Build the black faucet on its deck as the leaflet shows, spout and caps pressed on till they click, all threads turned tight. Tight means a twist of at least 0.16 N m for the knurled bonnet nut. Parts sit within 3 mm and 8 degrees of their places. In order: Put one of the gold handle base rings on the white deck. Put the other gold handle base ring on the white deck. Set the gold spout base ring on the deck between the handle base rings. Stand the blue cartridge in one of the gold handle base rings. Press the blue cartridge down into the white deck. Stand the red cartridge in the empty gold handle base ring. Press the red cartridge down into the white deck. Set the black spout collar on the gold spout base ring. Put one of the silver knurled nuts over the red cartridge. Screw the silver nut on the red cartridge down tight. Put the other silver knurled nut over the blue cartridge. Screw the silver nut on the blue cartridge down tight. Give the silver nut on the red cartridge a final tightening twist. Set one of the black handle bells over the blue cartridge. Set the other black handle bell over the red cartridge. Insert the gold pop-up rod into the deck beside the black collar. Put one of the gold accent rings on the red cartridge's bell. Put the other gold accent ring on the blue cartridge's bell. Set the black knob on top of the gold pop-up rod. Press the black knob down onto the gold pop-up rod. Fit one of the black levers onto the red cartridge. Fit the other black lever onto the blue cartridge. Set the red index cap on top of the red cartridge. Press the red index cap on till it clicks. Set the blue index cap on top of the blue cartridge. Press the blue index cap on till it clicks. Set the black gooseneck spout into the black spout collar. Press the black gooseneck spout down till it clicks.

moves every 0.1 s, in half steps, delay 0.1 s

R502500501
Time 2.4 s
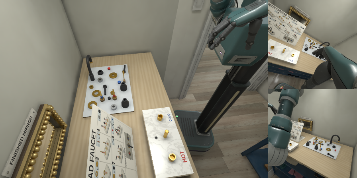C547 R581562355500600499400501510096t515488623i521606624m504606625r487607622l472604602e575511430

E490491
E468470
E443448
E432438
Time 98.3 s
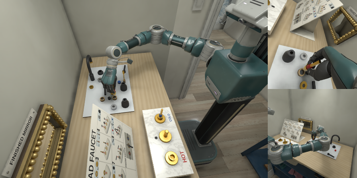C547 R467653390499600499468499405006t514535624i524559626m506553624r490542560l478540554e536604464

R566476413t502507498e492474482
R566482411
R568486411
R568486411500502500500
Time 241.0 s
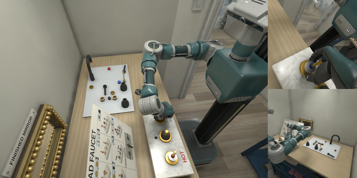C547 R532658346499600499578501562040t515519624i524574626m507574626r490540566l479539559e524602408

hold
hold
hold
R502498499502500500500
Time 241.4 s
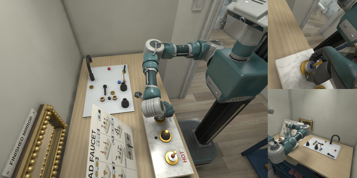C547 R532659346499600499574502567040t515519624i524574626m507574626r490540566l479539559e525598405

Re499516498
R502500499500500500500e496538501
Re495558505
R502500500e497558505
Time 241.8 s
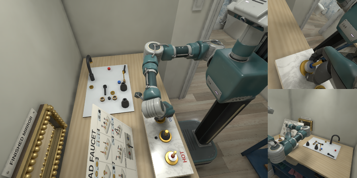C547 R532658346499600500574501567040t515519624i524574626m507574626r490540566l479539559e524602405

hold
hold
hold
hold
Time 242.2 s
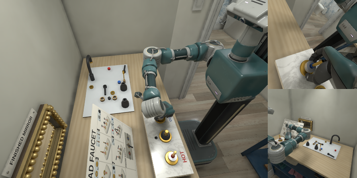C547 R532658346499600500574501567040t515519624i524574626m507574626r490540566l479539559e524609405

Rt500502500i500496500m500498500
Rt500505500i500493500m500494500
Rt500505500i500493500
Rt500505500i500498500m500494500
Rt500502500i499496499m500498499
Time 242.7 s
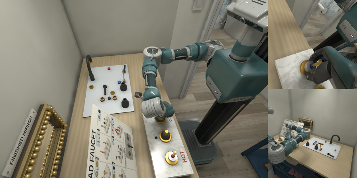C547 R532658347499600500574501567033t515522625i524570626m507570626r490540566l479539559e524609405

Rt500506498i499494498m499497498r500500499l500500499
Rt501510498i499492498m499495498r500500497l500500497
Rt501512497i499492498m500494498l501500497
R500498498t501511498m500494498r500500497
Rr500500497l501501498
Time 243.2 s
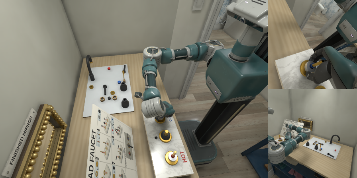C547 R532659347499600500574501567030t515524624i524569626m506569625r490540563l479539557e524609405

R500498498500502500500i499492498l501501498
R502500499500536502500r500500497l500500498
R502500499498580501500r500500497l500500498
R502500500498608500500e493506574
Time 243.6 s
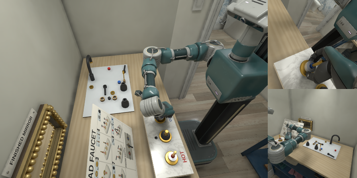C547 R532659347498600500584502555030t515524624i525569626m506569625r490540560l479540554e524609407

R502498499498614500500r500501497l500501498
R502498499498616500500
R502500499498616500500e508502607
R504500499498616500500r499501499l500501499
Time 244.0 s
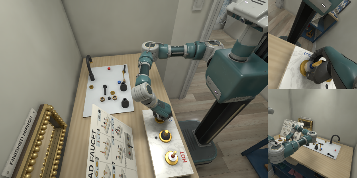C547 R532659347498600500597502477030t515524624i525568625m506569625r491541557l479541552e523611424

R505500497498614501500
R503500497498610501500e522478589
R502500499498604500500m500496499r500502499
R502500499498596500500e521450552
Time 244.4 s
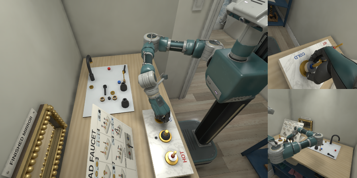C547 R532658347498600500553501415030t514523624i525568625m506568625r490542556l478542551e526608443

R502500499498586500500
R505500497498580500500t504512498
R505500497498578500500e505488512
R505500497500580500500
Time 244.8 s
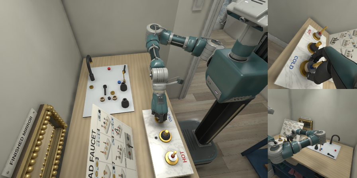C547 R532658347499600500496500400030t513523624i524567625m506569625r490543556l478542551e530598451

R502500499500584500500
R503500497500590502500
R503500497498598501500
R501500496498606501500
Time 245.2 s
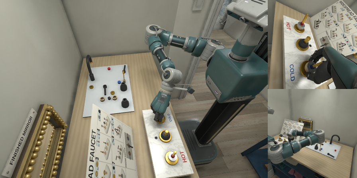C547 R532659347499600500440499420030t514524624i524568625m506569625r490543556l478542551e528598448

R501498496500612502500
R501498496500616500500e479506380
R501498496500616500500e493480373
R502498499502616500500e506438378
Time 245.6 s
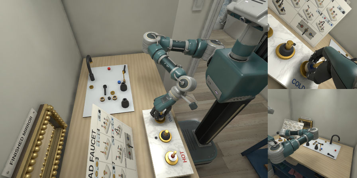C547 R532659347500600498401499485030t514524624i524567625m506569625r490543556l478542551e524600429

R502498499504616501500t505512497m500495498e524406380
R500498498503594503500e528418408
R502498499501552502500
hold
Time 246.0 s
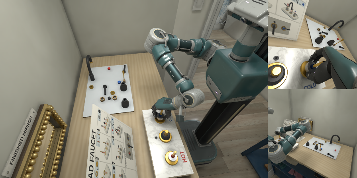C547 R532659346498600499414499552030t515524624i524567625m506569625r490543556l478542551e527586406

hold
hold
Rt501506499i499497499m500497499
R500500498502492500500t499500500i500499500m500501500
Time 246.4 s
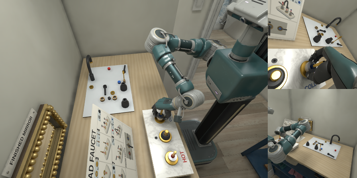C547 R532659347498600499416499554030t515524624i524568625m506569625r490543556l478542551e528585405

R500500498502456500500t500499500i500501500e500484527
R500500498502414499500t500499500i500502500m500502500
R503500503502392499500t500498500i500503500m500502500e500478588
R503500503500386498500t500498500i500503500m500503500
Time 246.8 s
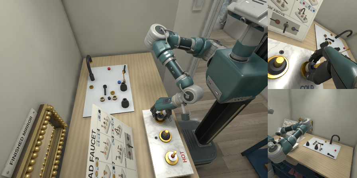C547 R532659346499600500402499518034t516521624i524569625m506571625r490543556l478542551e528582410

R504500501500384498500t500497500i500503500e505500620
R502500500502384500500t500498500
R502500500500390500500t500499500i500502500r500499502l500499501e520502607
R504502499500396498500i500502500r500496503l500500503
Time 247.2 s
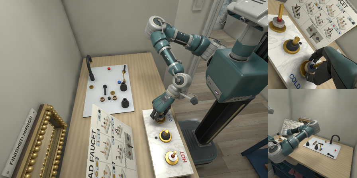C547 R532659347498600500419499441039t515519624i524573625m506574625r490543556l478542551e528581432

R502500499500410498500m500501500r500499505l500499504e524478555
R502500499500428500500r500499503l501497504
R500498498500438500500i499500500r500501505l501498505
R502500499500442498500r500499505
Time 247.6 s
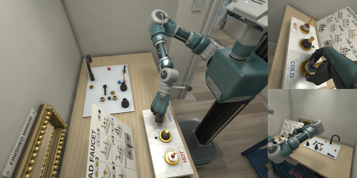C547 R532659347498600500466500406041t515519624i524574625m506574625r490541561l478539556e533578444

R500500498500442498500r500499505e494524515
R501498496500442500500r500500502l500500502e482572525
R502500499500440500500r500500501l500500501e476604523
R504500499500436500500e477612517
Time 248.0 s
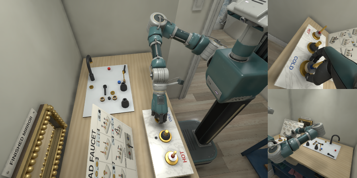C547 R532659346498600500505500400041t515519624i523574625m506575625r490540566l479539559e532582447

R503498497500422500500e476622490
R503498497500404500500
R502500499500390500500
R502500499502384500500e477534414
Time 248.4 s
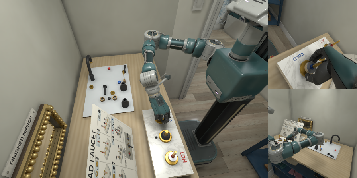C547 R532659347499600500559500420041t515519624i523574625m506575625r490540566l479539560e527605445

R502500499502384500500
R500498498502384500500e485502396
R500498498502384500500
R500500498503384503500e498488395
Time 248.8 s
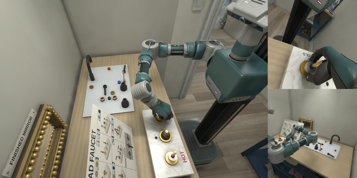C547 R532659347500600499599500488041t515519624i523574625m506575625r490540566l479539560e523610427

R502502499503386503500e504456402
R500500500503388505500e511424410
R500498500503422503500e512434439
R500500500504464501500
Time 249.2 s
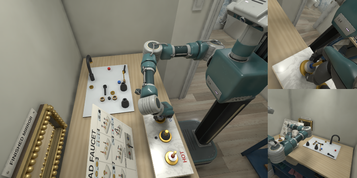C547 R532659346499600499579501561041t515519624i523574625m506575625r490540566l479539560e524602408

hold
hold
hold
R502498499500500502500
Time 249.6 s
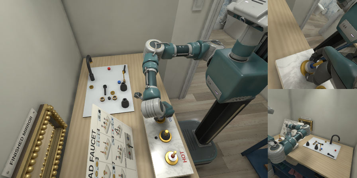C547 R532659347499600500574501567041t515519624i523574625m506575625r490540566l479539560e525598404

Re499508504
Re496534507
Re495556505
R502500499e495562505
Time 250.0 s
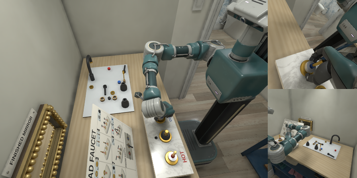C547 R532659346499600500574501567041t515519624i523574625m506575625r490540566l479539560e524601405

hold
hold
hold
hold
Rt500504500i500496500m500496500
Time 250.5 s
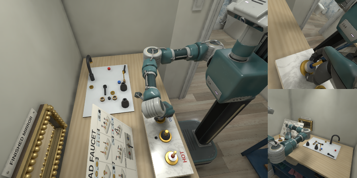C547 R532659346499600500574501567041t515519624i523574625m506575625r490540566l479539560e524609405

Rt500505500i500495500m500495500
Rt500505500i500495500
Rt500504500i501500500m500495500
Rt500499500i500499500m501500500
Rt500504499i500497499m500499499
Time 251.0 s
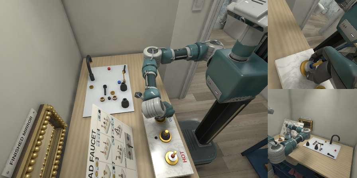C547 R532659347499600500574501567032t515523625i524571626m506570626r490540566l479539560e524609405

Rt500508499i499494499m500497499r500500497l501500497
Ri499495499
Rt500507499i499495499m500496499r500500497
Rm500496499r500500497l501500498
R502500500500514500500r500500497l500500498
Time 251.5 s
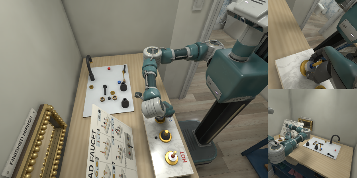C547 R532659346499600500574501567031t515524624i524571625m506570625r490540563l479539557e524609405

R502500500498554500500r500500497l500500498
R502500499498592501500r500500497l500500498e494514562
R502500499498610500500e495506583
R502500499498614500500t501507498r500501498l500501498
